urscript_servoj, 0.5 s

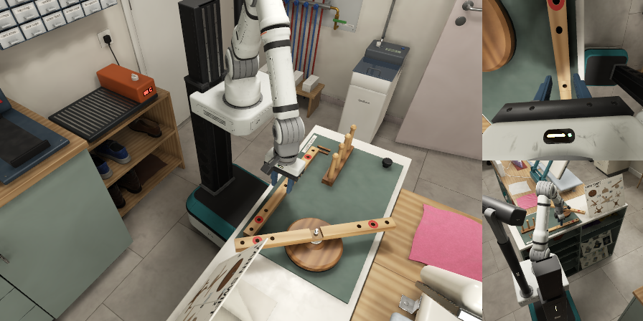R joints 34 30 115 0 36 51, 452 -271 64, 0 0 -100, -100 -9 0, 42. Torso joints 548. Base. Camera 783 -826 820, -47 52 -71, 76 65 -2
servoj([0.6019, 0.5195, 2.0026, -0.0062, 0.6217, 0.8838])
rq_move(157)
set_torso([0.548])
set_base([0.000, 0.000, 0.0000])

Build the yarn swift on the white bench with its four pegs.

servoj([0.5991, 0.5270, 2.0190, -0.0036, 0.5976, 0.8742])
